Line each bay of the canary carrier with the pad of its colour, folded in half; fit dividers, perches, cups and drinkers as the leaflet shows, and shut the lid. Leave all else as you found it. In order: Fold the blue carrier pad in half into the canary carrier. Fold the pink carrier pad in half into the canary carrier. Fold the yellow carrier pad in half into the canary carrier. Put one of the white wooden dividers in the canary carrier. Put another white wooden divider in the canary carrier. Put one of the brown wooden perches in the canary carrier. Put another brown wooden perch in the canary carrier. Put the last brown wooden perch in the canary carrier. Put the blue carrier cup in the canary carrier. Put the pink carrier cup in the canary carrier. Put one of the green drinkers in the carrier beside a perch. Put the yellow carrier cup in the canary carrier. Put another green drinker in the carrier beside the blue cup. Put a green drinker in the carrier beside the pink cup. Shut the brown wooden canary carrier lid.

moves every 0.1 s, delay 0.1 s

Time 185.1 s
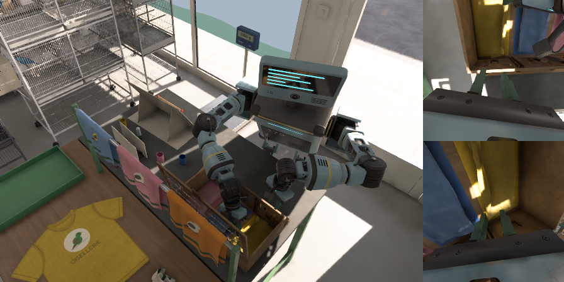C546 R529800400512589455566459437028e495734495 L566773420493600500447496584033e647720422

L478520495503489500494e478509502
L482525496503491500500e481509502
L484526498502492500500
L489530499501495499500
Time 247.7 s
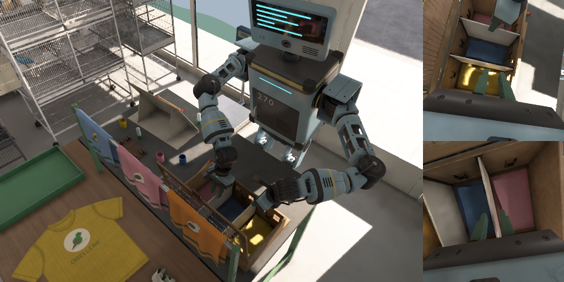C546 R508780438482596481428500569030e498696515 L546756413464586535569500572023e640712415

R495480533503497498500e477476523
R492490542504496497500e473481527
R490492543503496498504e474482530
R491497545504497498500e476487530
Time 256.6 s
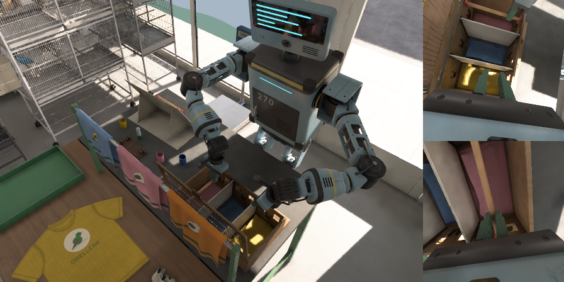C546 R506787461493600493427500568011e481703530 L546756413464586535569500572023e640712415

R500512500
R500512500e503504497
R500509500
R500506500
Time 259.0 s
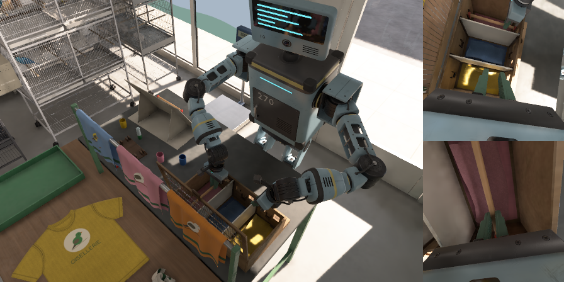C546 R507799461493599493427500568011e483711529 L546756413464586535569500572023e640712415

R499501500500500500514
hold
hold
R501499500
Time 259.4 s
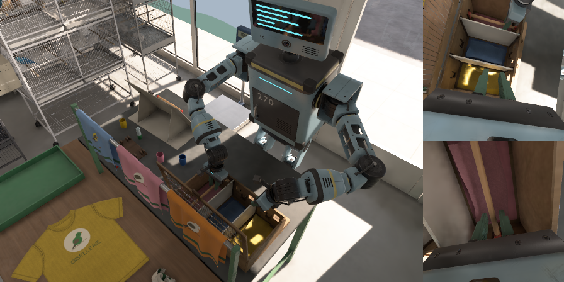C546 R506800461493600493427500568025e483711529 L546756413464586535569500572023e640712415

R501499500
hold
hold
R500490500 L500501505499500499500
R500479500 L499501511498499498500
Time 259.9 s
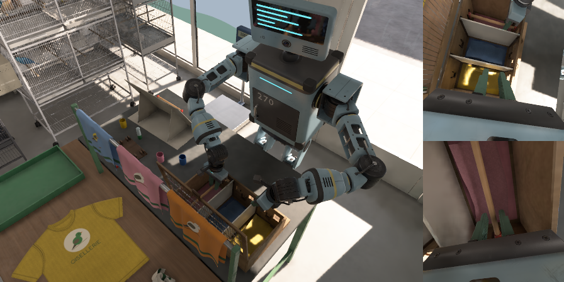C546 R506799461493599493427500568025e483711529 L546756413464586535569500572023e640712415

R500467500e496478502 L498500516497497497500
R500461500501500500503e496474503 L498501520497497496503
R500457499e496474504 L498501522497497496500
R499459501e496476506 L498501522497497496500
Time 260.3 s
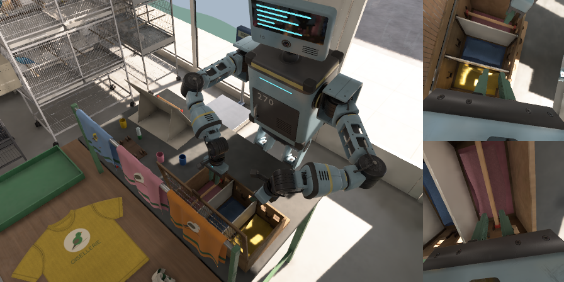C546 R506786461493599493427500568028e481702530 L545756419467589530567499575024e640711415

R495460506500498500500e493476512 L498501522497497496500
R490463513500496501500 L498500523497497496500
R485471521500493502500 L498501523497497495500
R480477528500491502503 L498501522497497495503e489493499
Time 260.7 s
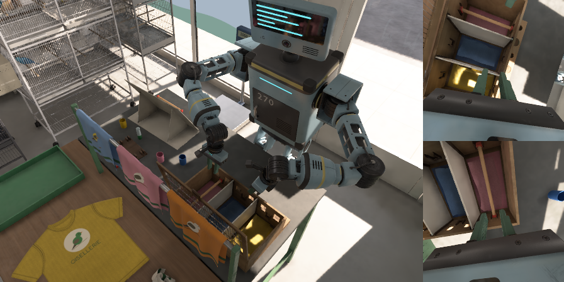C546 R505770462493599493426499567028e478691535 L545757428470592525563499577026e638709414

R478479531500490502500 L498501522497496496500
R478480531500490502500 L498501523497496496500
R478479530500490502500e487486536 L498500523497497496500
R478479530500490502500e490485536 L498500522497497496500
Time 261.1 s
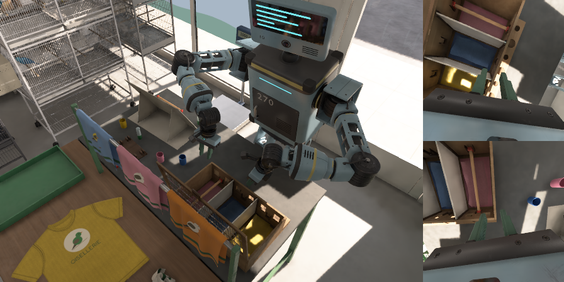C546 R495759476491599491416497555031e470686550 L544757439476595519558499581029e633707414

R478480530500490502500 L498501522497497495500
R478480531501491502503 L498501522498497495504
R478480531501491502500 L498501522497497496500
R478479530500490503500 L498500522497497496500
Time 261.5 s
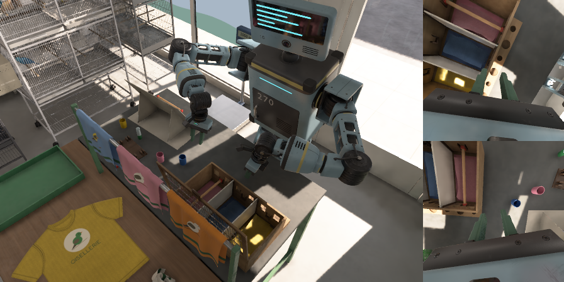C546 R485750490489599489409494541034e465681567 L543757449482597514554498584033e625706415

R479479530500490503500 L499500523497497496500
R478479531500490502500 L498501523497497496500
R478480530500490502500e501499538 L498501522497497496500
R479481529500491502500e503499535 L498500521497497496503
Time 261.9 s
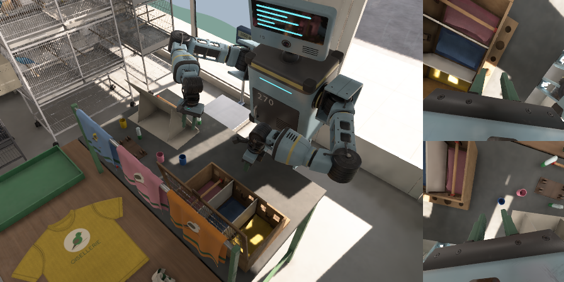C546 R476740503487598487404491527034e464680585 L542758459487599508550499587033e616704416

R484484523501493502500e503500527 L499500517498497496500
R489489516501495502500e503499517 L499500512499498497500
R494495507e501500509 L500501506
L501501501500500500500
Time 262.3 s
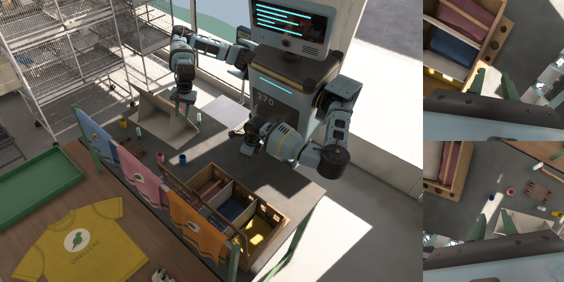C546 R468733513486598486402488516034e465680598 L541757467492600504547500589036e608703419

R500500500500500500500
hold
R500501500
B500498500
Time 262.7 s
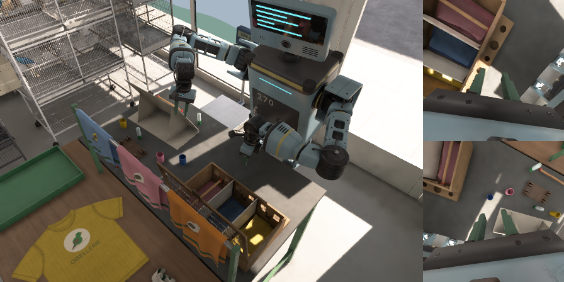C546 R468733514486598486402488515034e465680598 L542758467492600504547500589036e608703418

B499496499
B498492499
B497488499
B496485498
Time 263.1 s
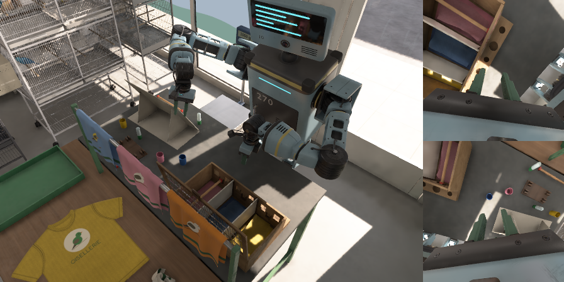C546 R467733515486598486402488515034e464680600 L541758468492600504547500588036e607703420

B495483497
B495480497
B494477497
B493474497
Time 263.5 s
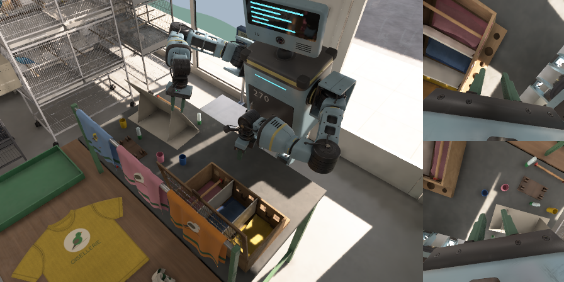C546 R462733523486598486402488516034e460680607 L536758475492600504547500588036e602703426

B493471497
B492469496
B491468496
B491467496
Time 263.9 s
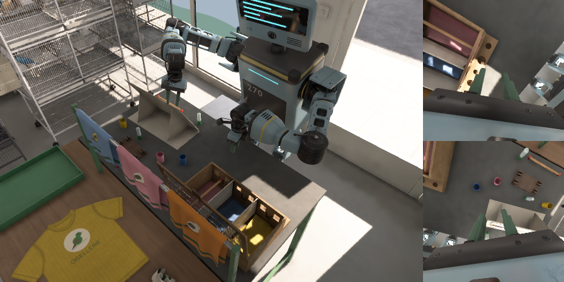C546 R455733535486598486402488517034e454680620 L528758487492600504548500588036e594703437

B491465495
B491463495
L499500501 B491462495
B490462495
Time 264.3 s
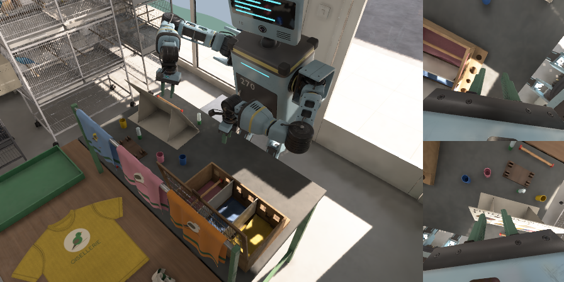C546 R447733551486598486402488519034e447680635 L519758501492600505550500587036e584703451

B490462495
B490462495
B490462495
B490462495
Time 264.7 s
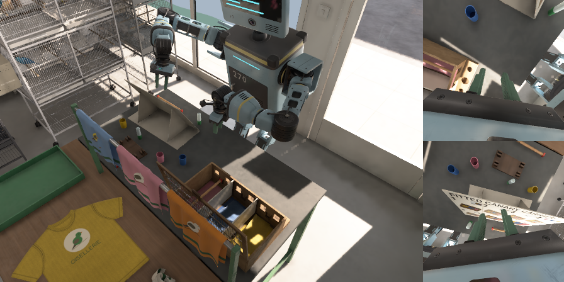C546 R438733568485598487403488520034e439680653 L509758518493600505551500586036e573703466

B490463495
B490464496
B491465496
B492467496
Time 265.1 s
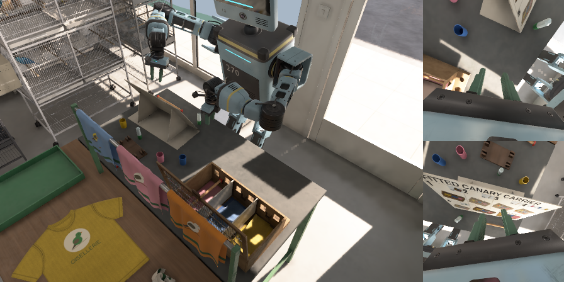C546 R429733585485598487403488521034e432680669 L500758534493600505552500585036e563703481

B492469496
L500500499 B492471496
B493473496
B494475497
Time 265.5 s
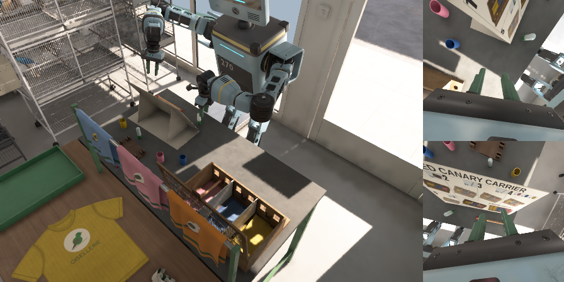C546 R422733599485598487403488523034e426680684 L492758547493600505553500585036e555703494

B495479497
R500500499 B495482498
B496484498
B497487498
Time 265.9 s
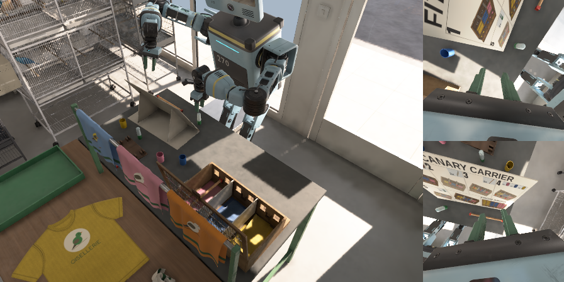C546 R417733609485598487404488524034e422680694 L487758556493600505554500584036e549703503

B498490499
B498494499
hold
B500499500
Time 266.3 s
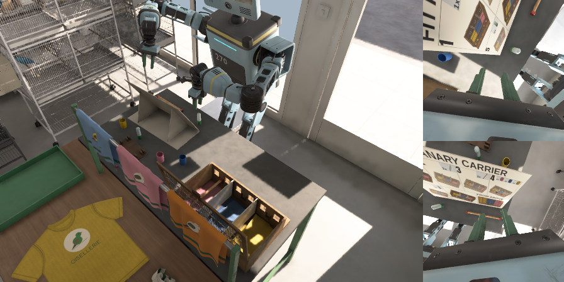C546 R415733614485598487404488524034e420680698 L484758561493600505554500584036e546703507

hold
B499498500
B499497499
B499496499
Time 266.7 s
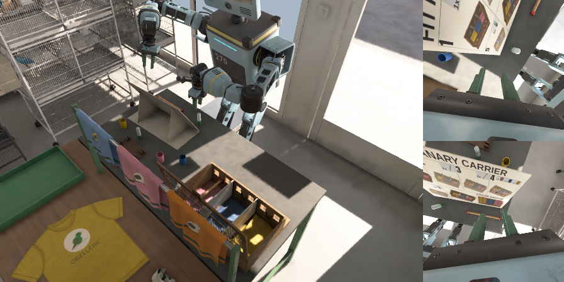C546 R415733614485598487404488524034e420680699 L484758561493600505554500584036e546703507

B499495500
B499494500
B498494499
B498494499
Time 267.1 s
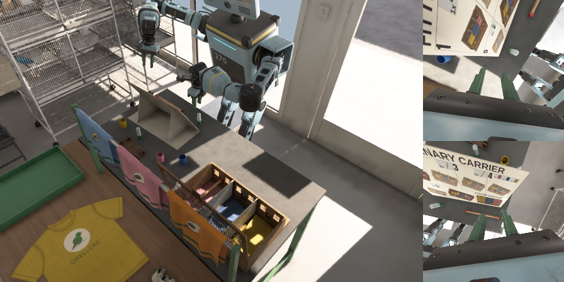C546 R414733616485598487404488524034e419680701 L483758563493600505554500584036e545703509

B498493499
B498492499
B498491499
B498491499
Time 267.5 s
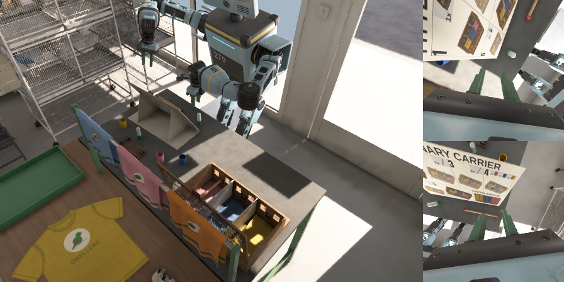C546 R413733620485598487404488524034e418680704 L482758566493600505555500584036e543703512

B498490499
B497490498
B497490498
B497490499
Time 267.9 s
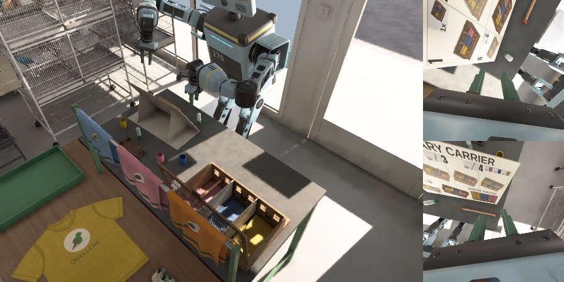C546 R410733624485598487404488525034e416680709 L479758570493600505555500584036e540703516

B498490499
B498490499
B497490499
B497490499
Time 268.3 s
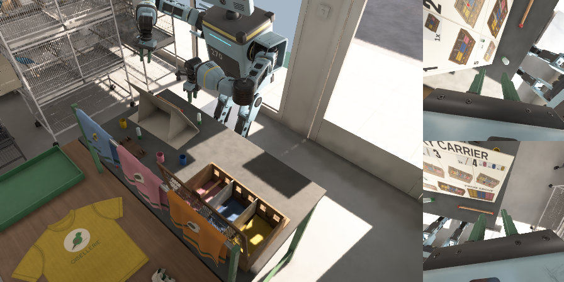C546 R408733629485598487404488525034e414680713 L477758575493600505555500583036e538703520

B497490498
B498490498
B498491499
B498492499
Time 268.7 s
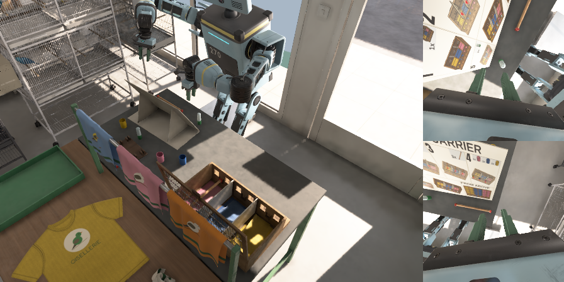C546 R406733634485598487404488526034e412680718 L475758579493600505556500583036e535703524

B498492499
B498492499
B498493499
B498494499
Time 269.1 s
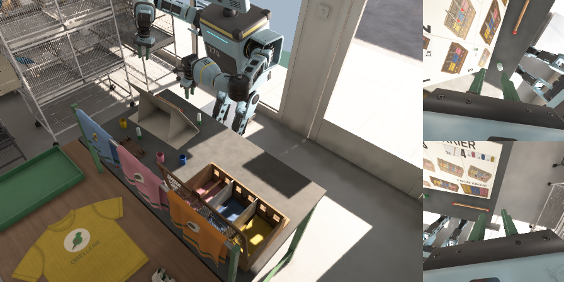C546 R405733637485598487404488526034e411680722 L473758583493600505556500583036e533703527

B499494499
B499495500
B499496500
B499497500
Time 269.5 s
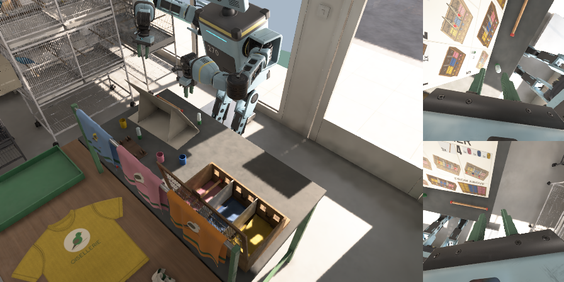C546 R403733640485598487404488526034e410680724 L471758585493600505556500583036e532703530

B499498499
hold
hold
hold
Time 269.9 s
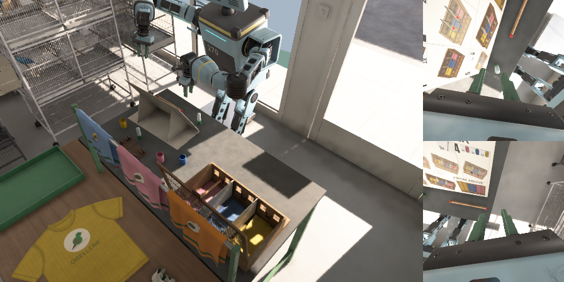C546 R403733641485598487404488526034e410680725 L471758586493600505556500583036e531703531

hold
hold
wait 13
L496505507500501500500
L490510515
